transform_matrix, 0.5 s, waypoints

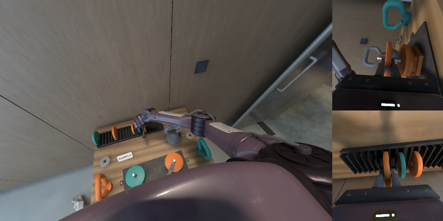R 580 8 82, 42 -1 -91, 1 100 0, 19. L 239 -99 85, 74 -68 1, 0 -1 -100, 15. Base. Camera 126 -23 822, 57 -19 -80, -31 -95 0
right matrix: -0.908 0.014 0.419 0.580 0.013 1.000 -0.005 0.008 -0.419 0.001 -0.908 0.082; gripper: 0.019
left matrix: -0.676 0.004 0.736 0.239 -0.737 -0.005 -0.676 -0.099 0.001 -1.000 0.007 0.085; gripper: 0.015
base: 0.000 0.000 0.000

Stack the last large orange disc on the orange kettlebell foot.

right matrix: -0.907 0.015 0.421 0.580 0.014 1.000 -0.005 0.007 -0.421 0.001 -0.907 0.087; gripper: 0.000
left matrix: -0.676 0.011 0.736 0.237 -0.736 -0.014 -0.676 -0.097 0.002 -1.000 0.018 0.073; gripper: 0.030
